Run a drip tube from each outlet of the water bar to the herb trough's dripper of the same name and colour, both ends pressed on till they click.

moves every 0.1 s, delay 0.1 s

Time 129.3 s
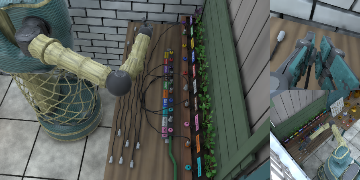C555 R521782575514555582599500483012e481719416

R499474494487511503500
R499465493484515505500
R498460492480519507500
R500461491479521509500
R503466489480522510500
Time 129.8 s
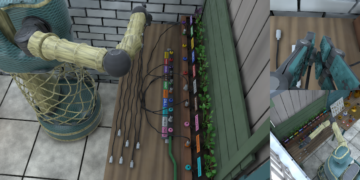C555 R521763570528579555589501454012e480690425

R506474487483523511500
R508480485486524512500
R510486484488526512500e498474521
R512491483489527512500e500482520
R514493482490526513500
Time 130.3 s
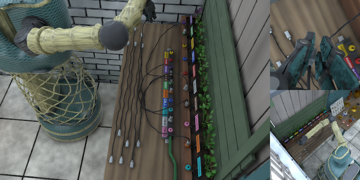C555 R527753561526594519558501419012e479671438

R514494481492526514500
R513493480494527514500
R513494480496527514500
R514495478497527515500
R514496478498527515500
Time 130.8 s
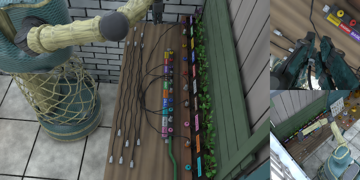C555 R534749550507600502516501401012e479668443

R514498477500527513500
R513500476501527510500
R512502475501528509500
R511503475502529508500
R511504475503529507500e496511477
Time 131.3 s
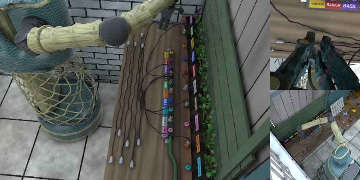C555 R542749536486599506463500407012e479670440

R510504475504529506500e496518471
R510505475505529505500e494518470
R511509477505528505500
R513515481505528504500
R515523485506527503500
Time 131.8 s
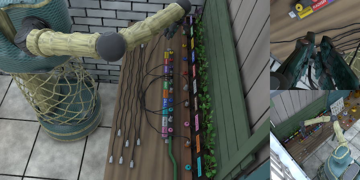C555 R549752523483596523419500441012e476677426

R518533490506526503500
R520539493506525502500
R518542496505525501500
R514539498504523500500
R508532499503520499500
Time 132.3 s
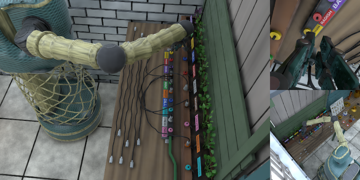C555 R559771518494592539401499486012e475686418

R503525500502516499500
R499516502501510499500
R498509502500506499500
hold
hold
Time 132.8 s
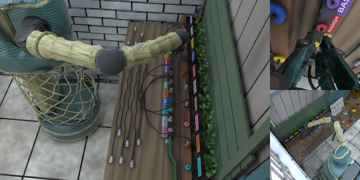C555 R561781518504590542400501508012e475688417

hold
R498506500
R496511498
R495517497501500500500
R494520496
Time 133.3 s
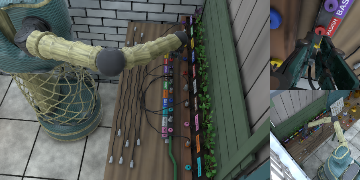C555 R560785517504590543400500508012e475689416

R494519496501500500500
R496516498
R497513500
R498510501
R499509501
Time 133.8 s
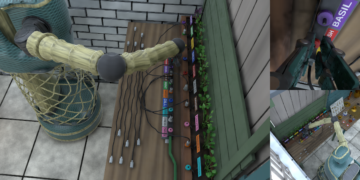C555 R558794515504590544400500508012e476694414

R499511500498500500500
R499515500
R499519500496500501500
R498522500
R498524500495501501500
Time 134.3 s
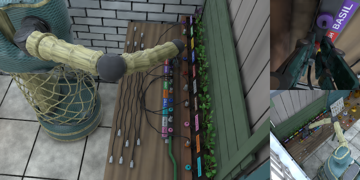C555 R558795515504590544400501508012e476695414

hold
R499520500495500502500
R499511500497500502500
R499505501498500501500
R499501501499500501500
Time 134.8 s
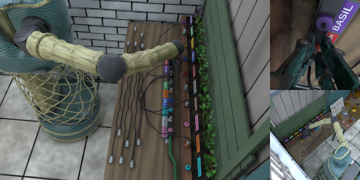C555 R558796515504590544400501508012e476696414

R500498501500500501500
hold
hold
R499499501
R499500501500500500514
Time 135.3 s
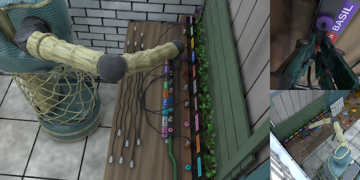C555 R558796515503590544400500508012e476695415

hold
R499501501
hold
R499500501
R499495499
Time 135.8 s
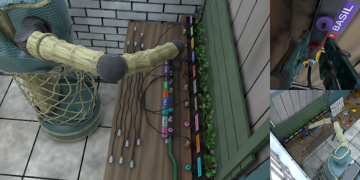C555 R558796515503590544400500508027e476695415

R499489496
R498479491
R498470487500500500514
R496460484499500500500e484487484
R494454481498500500523
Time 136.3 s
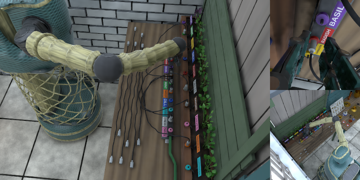C555 R557783509504590544400500508041e470690409

R491449478495500500500
R487449476493500501500
R483454472490499501500
R479463465488499502500
R474474458486500502500
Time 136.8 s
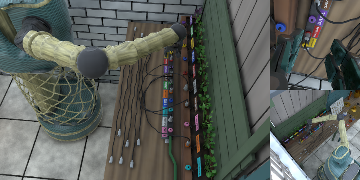C555 R550757493503595530400500508050e457673403

R471485453484499502500
R470492449483499502500
R469495448483500502500e473486485
R468496448483500502500
R468497447483499502500
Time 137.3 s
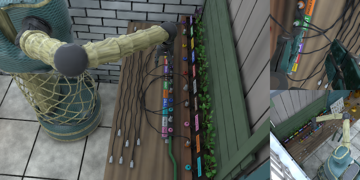C555 R534752465501600502400501507050e441662394

R470500447482499502500
R471503448481499502500
R474508447480500502500
R477513447479500502500e489496496
R479517447479499502500
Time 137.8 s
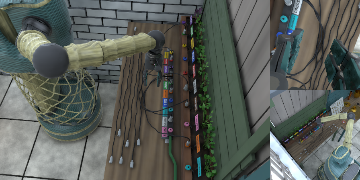C555 R520755436499595468400501506050e429657389

R479520446479499502500
R479520446479500502500
R480521448478500502500
R482525452478500502500
R485530458479500501500e520507507
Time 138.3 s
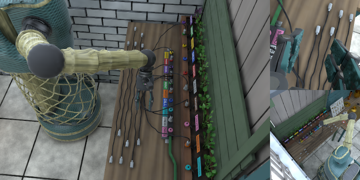C555 R511765409496578438400500506050e426656389

R489537465479499501500e533513512
R492542471479499502500e544518519
R496541478480499502500
R497537484483499501500
R497527489488500500500
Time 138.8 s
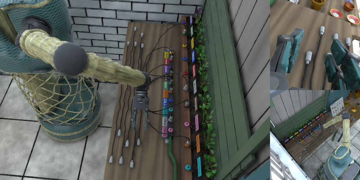C555 R507787391495548412400500505050e448665399

R498517493493500500500
R499508498
R498502500499500500500
hold
R499500501
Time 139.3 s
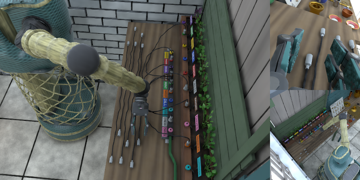C555 R506792389495542410400500505050e453669401

hold
hold
hold
R499499501
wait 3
R499505498500500500473
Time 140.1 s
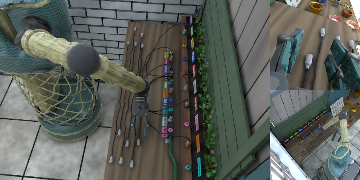C555 R506792389495542410400500505050e453669401

R500511496
R500517494501499500500
R500521493
R499519494501500500500
R499514497
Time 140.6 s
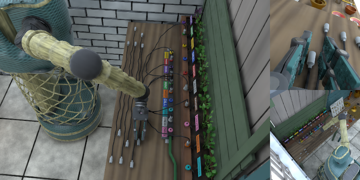C555 R507801386495544410400499505023e455675400

R499509500
R499505501
R500502501
R500502501500500499477
hold
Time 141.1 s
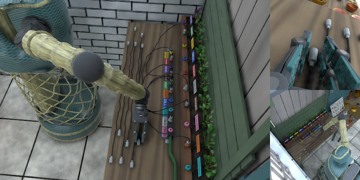C555 R507803385495543410400500505023e457677400

hold
hold
hold
hold
R500497502
R500492503
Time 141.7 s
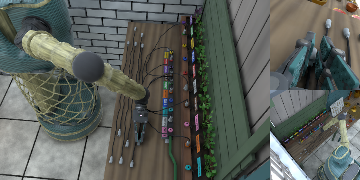C555 R507803386495544410400500505012e456676400

R499483505500499500500
R499473507501498500500
R500464512504496500500
R500459516508493500500
R500458520513489501500
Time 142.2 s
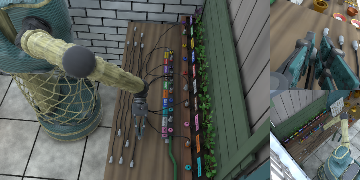C555 R507789390500548412400500500012e450668398

R500458522517486501500
R501457523519484502500
R502458523520483504500
R504460524520482506500
R507462526520480507500
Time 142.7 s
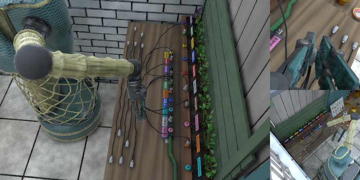C555 R508766402519574436404500471012e418654386

R510467529519478509500
R513476530517476509500
R516484532515475510500
R518489533513474511500
R519491534512473512500
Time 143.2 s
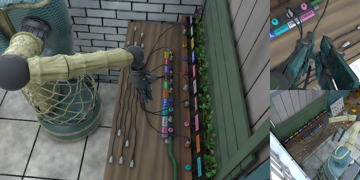C555 R514751418524593473427499432012e401657377

R520492536511473512500
R520493536509474513500
R521494537508473514500
R523494539506473515500
R524496539504473514500
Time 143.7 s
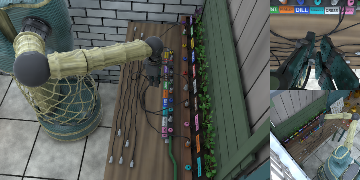C555 R527746439504600499475499403012e422658385

R527498539502472513500
R530500539501471511500
R533502539500471509500
R534504539499471508500
R535504539498471507500
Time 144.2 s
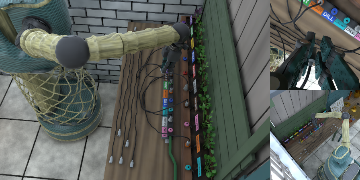C555 R542746458485599496524500403012e446659401

R535504540497470506500
R533505538496470506500
R531507534495470506500
R528509528494470505500
R525512521494470504500
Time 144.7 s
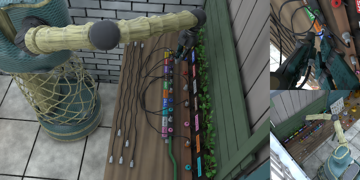C555 R563749480479595476577501436012e474666433

R520515513494471503500
R516518507494471502500
R511520503495474501500
R505520502496478500500
R501518501498483500500
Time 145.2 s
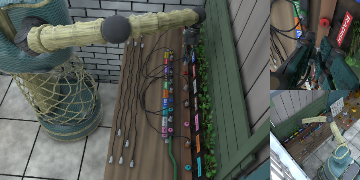C555 R571758484490591460597501477012e480671442

R499512501499489500500
R499507501500494499500
R498503501
hold
hold
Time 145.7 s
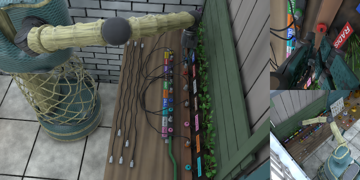C555 R571763484497591458600500492012e480672441

hold
R501505502
R502510503
R503516505499500500500
R504520506
R504520505499500500500
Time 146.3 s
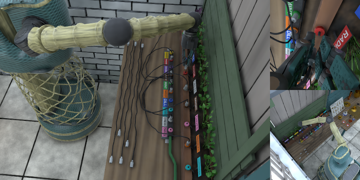C555 R572768485496591458600500492012e483676444

R502516504499500500500
R500512502
R499510501
R499510501501500500500
R499511501502500500500
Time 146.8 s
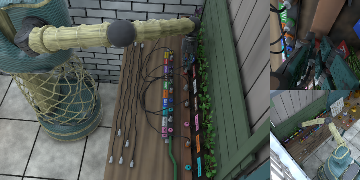C555 R574776486496590457600500492012e485679446

R499515500503500500500
R499518499503500500500
R499522499504500500500
R499524499
hold
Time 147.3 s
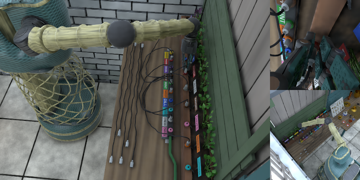C555 R574778486497590457600499492013e486680445

R499517499
R499511499503500501500
R499505500502500501500
R499501500501500501500
R499498500500500501500
